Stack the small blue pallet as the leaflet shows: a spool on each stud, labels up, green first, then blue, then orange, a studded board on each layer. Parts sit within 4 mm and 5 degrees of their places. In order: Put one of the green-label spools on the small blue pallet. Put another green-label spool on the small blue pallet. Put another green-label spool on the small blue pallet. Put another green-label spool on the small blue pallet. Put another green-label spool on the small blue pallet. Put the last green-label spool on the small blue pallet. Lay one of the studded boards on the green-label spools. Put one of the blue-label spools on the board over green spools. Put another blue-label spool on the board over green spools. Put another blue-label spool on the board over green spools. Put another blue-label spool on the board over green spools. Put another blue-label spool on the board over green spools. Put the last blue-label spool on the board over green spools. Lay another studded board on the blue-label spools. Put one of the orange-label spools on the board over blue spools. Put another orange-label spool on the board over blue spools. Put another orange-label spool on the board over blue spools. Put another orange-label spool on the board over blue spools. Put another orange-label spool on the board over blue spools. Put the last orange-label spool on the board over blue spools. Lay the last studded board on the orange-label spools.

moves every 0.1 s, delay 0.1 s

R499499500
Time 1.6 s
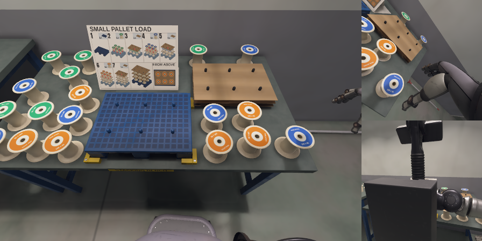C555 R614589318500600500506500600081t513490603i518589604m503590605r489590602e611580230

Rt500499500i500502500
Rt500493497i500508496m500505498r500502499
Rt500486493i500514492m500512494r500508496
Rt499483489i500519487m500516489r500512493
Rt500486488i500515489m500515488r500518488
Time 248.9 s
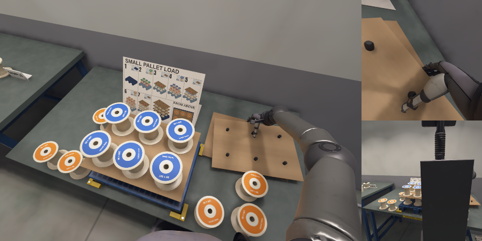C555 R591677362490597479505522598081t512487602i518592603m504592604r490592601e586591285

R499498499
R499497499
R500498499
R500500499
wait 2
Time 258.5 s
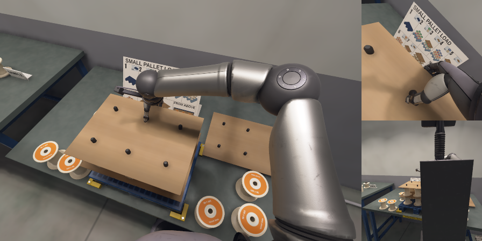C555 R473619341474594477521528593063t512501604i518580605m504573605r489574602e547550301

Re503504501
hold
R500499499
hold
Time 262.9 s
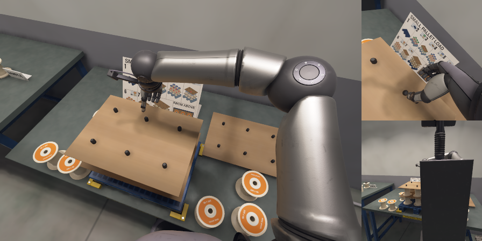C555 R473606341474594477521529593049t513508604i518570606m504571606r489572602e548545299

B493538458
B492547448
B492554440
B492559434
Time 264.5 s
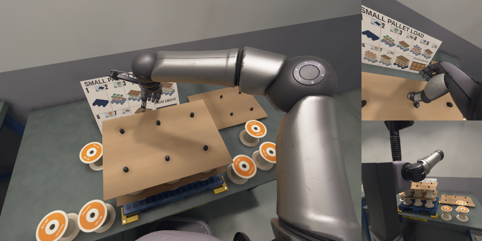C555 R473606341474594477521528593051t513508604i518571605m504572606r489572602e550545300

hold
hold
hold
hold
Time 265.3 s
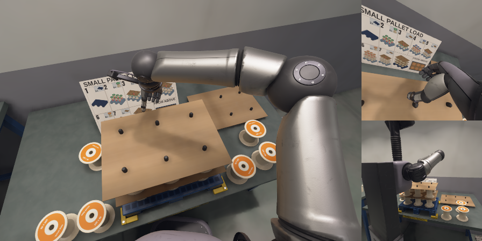C555 R473605341474594477521529593051t513508604i518571605m504572606r489572602e549545299

R539493506500496498500
R551497508500495498500e540503491
R557500509500493498500e544507489
R561504510499492497500e545510487
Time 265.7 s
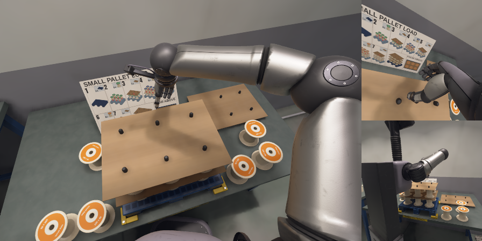C555 R486603344476594476517528594051t513508604i518571605m504572606r489572602e560544297

R561506510500492497500e541510485
R561509510500492496500e538511484
R560511510500492496500e535512483
R560512510500491496500e532513483
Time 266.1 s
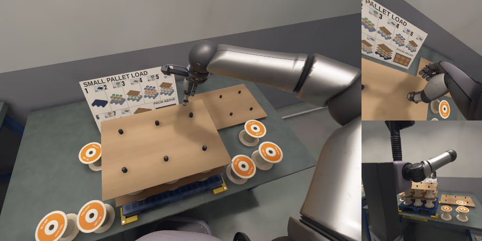C555 R508605348482595474509528596051t513508604i518571605m504572606r489572602e575548291

R559514510500491496500e529514483
R559515510500491496500e526515484
R558517510500491496500e523515485
R558519509500491496500e520515486
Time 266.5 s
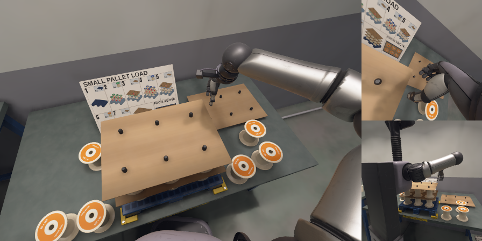C555 R530610352489595472499528596051t513508604i518571605m504572606r489572602e586553286

R557521509500491497500e517514487
R556523509500491497500e515516488
R555525509501491496500e512517491
R554528508501491496500
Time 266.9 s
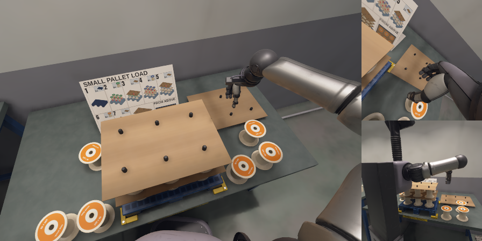C555 R551618356496596471490528595051t513508604i518571605m504572606r489572602e593558281

R552531508501491496500
R549535507501492497500
R546539507501492497500
R541544506501493497500
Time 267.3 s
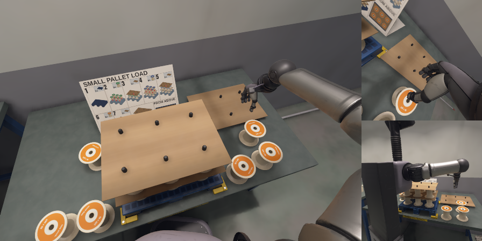C555 R571629359503596472480528594051t513508604i518571605m504572606r489572602e595565279

R534548505501493497500
R524547503501495497500e493527508
R515543502501496498500e492526507
R508533500
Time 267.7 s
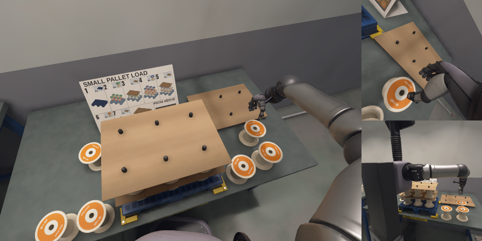C555 R584646361508596473473528592051t513508604i518571605m504572606r489572602e593573282

R503523500501499499500
R500512499
hold
hold
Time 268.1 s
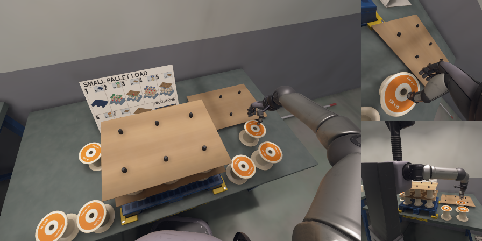C555 R587656361510596474472528592051t513508604i518571605m504572606r489572602e591579283

hold
hold
hold
R498498500
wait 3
R499508500
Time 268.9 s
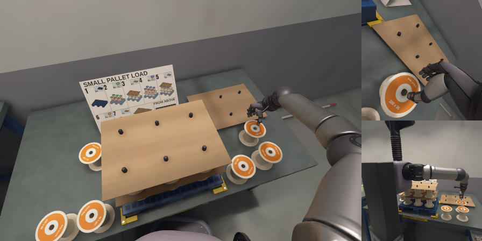C555 R586656362510596474472528592051t513508604i518571605m504572606r489572602e591579283

R499517500
R499524500500499500500
R499524499
R498520499
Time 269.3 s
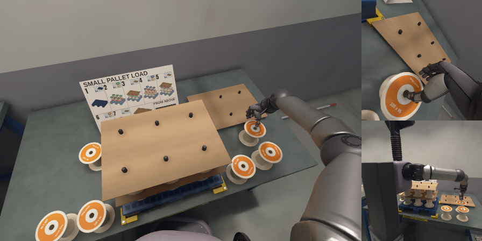C555 R586661362510596474471528592051t513508604i518571605m504572606r489572602e589582285

R499515499
R499509499
hold
hold
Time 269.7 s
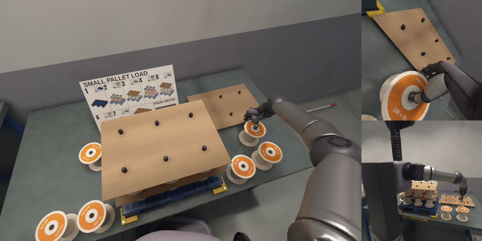C555 R586667362510596474471528592051t513508604i518571605m504572606r489572602e587586286

hold
Rt500504500i500496500m500496500r500496500
Rt500505500i500495500m500495500r500495500
Rt500505500m500495500r500495500
Rt500499500i500495500m500495500r500495500
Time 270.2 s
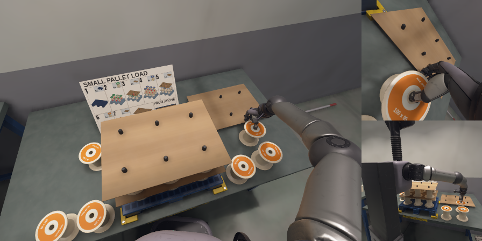C555 R586668362510596474471528592046t513510605i518568606m504569606r489569602e587586286

Ri500495500m500494500r500495500
Ri500495500m500494500r500495500
Ri500494500m500494500r500495500
Ri500494500m500494500r500495500
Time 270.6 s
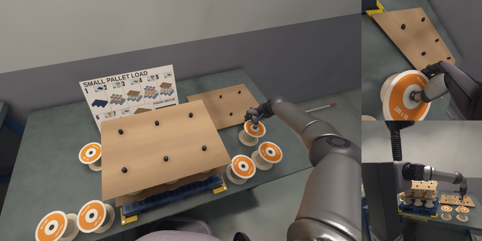C555 R586668362510596474471528592040t513510605i518562606m504562606r489563602e587586286

Ri500494500m500494500r500495500
Ri500494500m500494500r500495500
Ri500494500m500494500r500495500
Ri500494500m500494500r500495500
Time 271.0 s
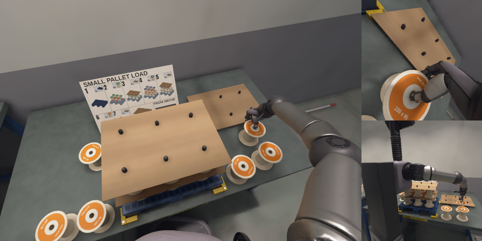C555 R586668362510596474471528592033t513509605i518555606m504555606r489557602e587586286

Ri500494500m500494500r500495500
Ri500499500m500494500r500495500
Rm500494499r500495500
Rt500504500i500497499m500498499r500493500
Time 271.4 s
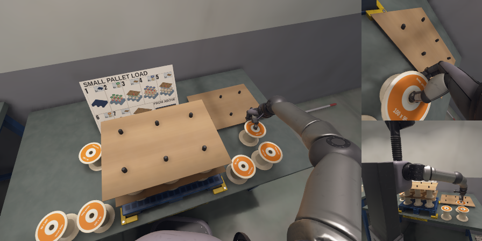C555 R586668362510596474471528592028t513508605i518550606m504547606r489551602e587586286

Rt500510499i500493498r500492500
Rt500515498i500491497m500499498
R499497500t501518498i499491497m500498499
R499490500t501516498m500498499
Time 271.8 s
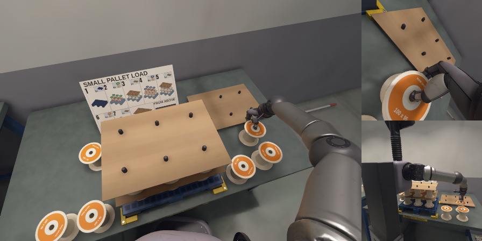C555 R586668362510596474471528592022t512512604i518548605m504545604r489543602e587586286

R499480499t502516497i499490497m500497499r500497500
R499466499t502515498m500496499
R498453499r501497499e515476490
R496442498e516473489
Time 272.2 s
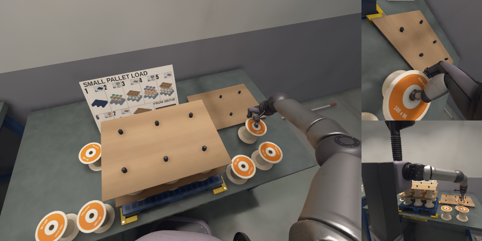C555 R586662362510596474471528592019t513513604i518545605m503544604r489541603e589582285

R493436497e515470488
R490433497t500516497i499493498m500496498e511469490
R487433496499500499500e508471490
R482435495
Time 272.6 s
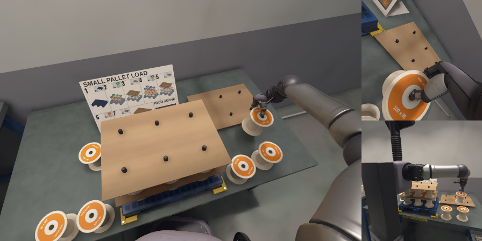C555 R584641361510596475471527592019t513513604i518545605m503544605r490540602e594571281

R479436495
R474438494
R469440493499500500500
R464443491e495478500
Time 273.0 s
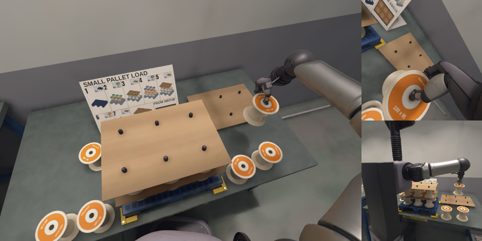C555 R578618360511596474471528592020t513513604i517546605m503544604r490540602e596561278

R459447490499500499500e492479503
R454452489499500499500e490480504
R450456489e487479506
R445462488m501495497r499500500e484479509
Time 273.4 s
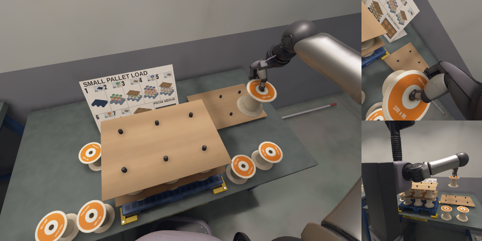C555 R566601357511596473471529591019t513513604i517546605m503544604r490540602e593553278

R442467487499500500500e482480510
R440473486499500499500e479481512
R438478486e476482513
R436484485e473483514
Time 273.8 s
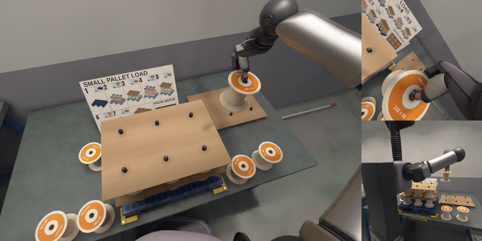C555 R544587352512595472472530591019t513513604i517546605m503544604r489540602e587546281

R435489485499500500500e470485515
R434493485e468487516
R434497485e465488516
R434501485499500500500e462490516
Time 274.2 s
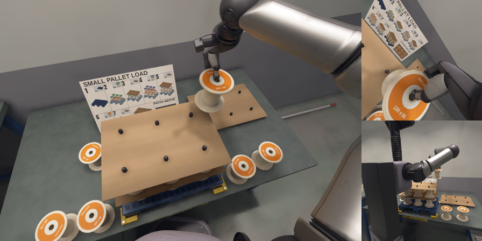C555 R521582347513595471472531591019t513513604i517546605m503544604r489540602e577540287

R435505485e459492516
R435509486e457495515
R437512486500500500500e456498514
R443515487e459501512
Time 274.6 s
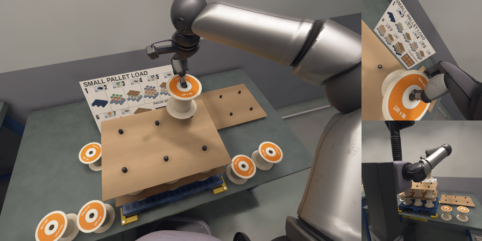C555 R498584342513595470472532591019t513513604i517546605m503544604r489540602e563537292

R453516489e464502509
R468516492500500500500e475505507
R481514495t499516497r501499500
R491509497
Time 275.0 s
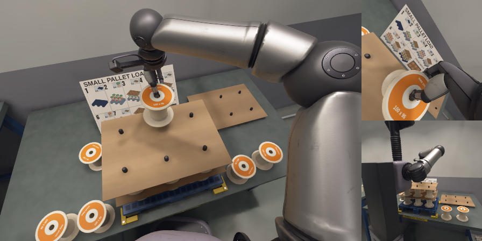C555 R481590338514595470472532591019t513513604i517546605m503544604r489540602e550538295

hold
hold
hold
hold
hold
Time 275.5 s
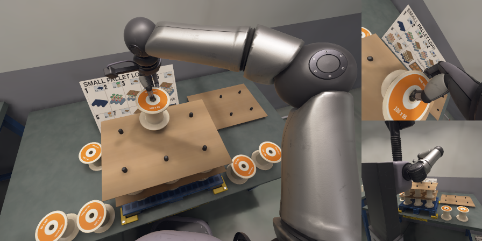C555 R479592337513595470472532591019t512513604i517545605m503544604r489541603e548538296

R500499499
R501500499
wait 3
R498502499498500496500t501516498i500494498m501494497r500498499
R498506499496500493500
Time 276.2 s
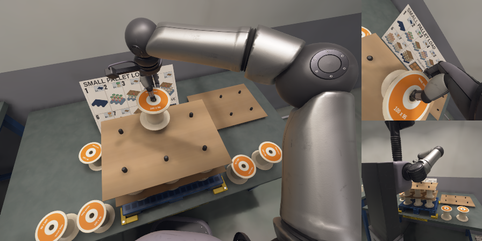C555 R479592337513595471472532591019t512513604i517545605m503544604r489541603e548539296

R498511499496500493500
R498514499498500495500
R499515499
R500514499
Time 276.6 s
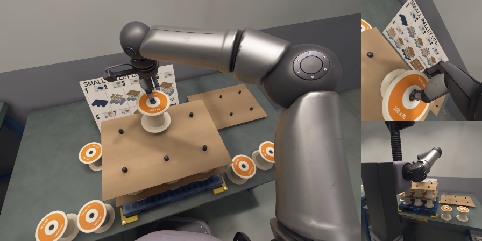C555 R479596337520592467475538589020t513513604i518545605m504544604r489540603e544540297

R500512499
R500509499
hold
hold
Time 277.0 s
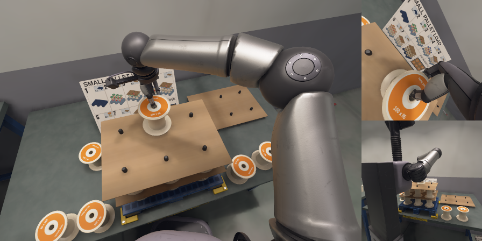C555 R479600337521592467475538589020t513513604i518545605m504544604r489540602e543541298

hold
R500500500t500508499i500497499m500497498r500499500
Rt499500500i500499500m500499500r500501500
R499499502t500499500i500502500m500502500r500502500
R499499503t500498500i500503500m500503500r500504500
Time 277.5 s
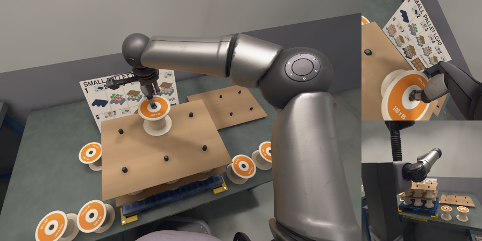C555 R479601337521592467475538589022t513510604i518546606m504543604r489540602e543541298

R498499503t500497500i500504500m500505500r500504500
R498499503t500495500i500512500m500512501r500513501
R499498503t500488499i500518500m500522501r499526500
R499495502t500489499i500520500m500518501r500522500
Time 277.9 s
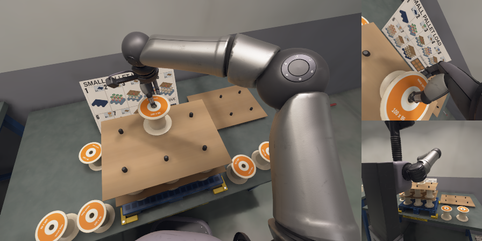C555 R478601339521592467475538589036t513505604i518554605m505553605r489549603e542542298

R499489500t500492499m499514500r501513499e501500500
R499484499t499500500r501508499
R500487499t502502501
Rt500505501
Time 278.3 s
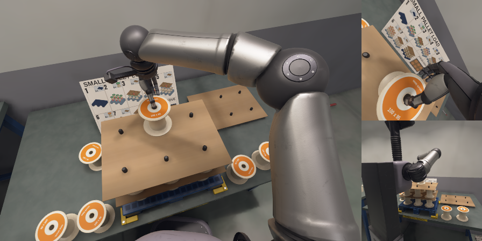C555 R478598339521592467475538589061t513497604i518571606m504570605r489568602e542541298

Rt500506501
R499499499t499507500
Rt499506500
hold
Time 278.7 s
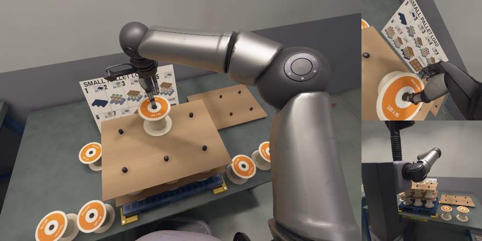C555 R478596339521592467475538589054t513505605i518571605m504571605r489572602e542541298

R500498499t500502500
R500490499
R500481498
R505471498
R513467498
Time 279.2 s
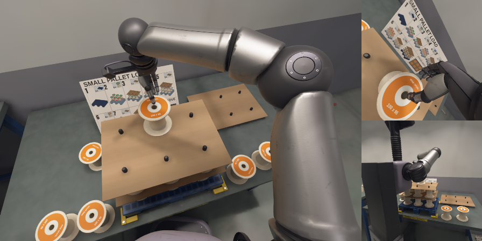C555 R478593339521592467475538589051t513507605i518571605m504571605r489572602e542540297

R528473497501500501500e526490493
R542484496
R554499495
R561509495501500501500e557504487
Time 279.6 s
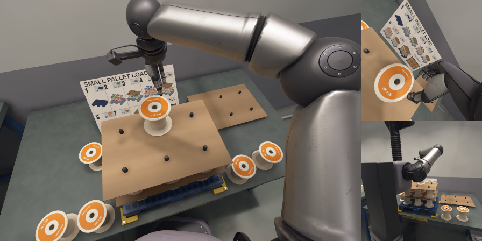C555 R487584338520593468475537590051t513507605i518571605m504571605r489572602e551536294

R561518495e558510485
R561523495500500501500e556515483
R559526495500500501500e552517480
R558528495501500502500e549519477
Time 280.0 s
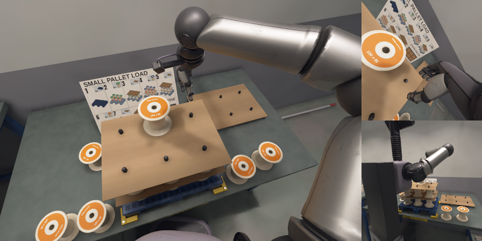C555 R509589337519593469474535590051t513507605i518571605m504571605r489572602e571538289

R557529495e546521475
R557531495501500501500e543523473
R556532495501500501500
R555534495501500501500
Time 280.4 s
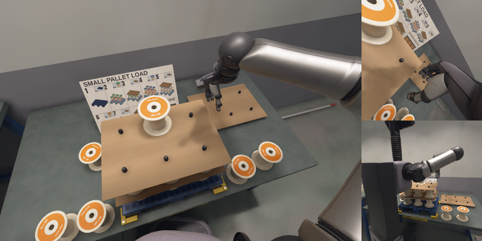C555 R530600336516594470473533590051t513507605i518571605m504571605r489572602e588546281

R554534495501500502500
R554535495501500502500
R554536495
R553537495501500501500e521526471
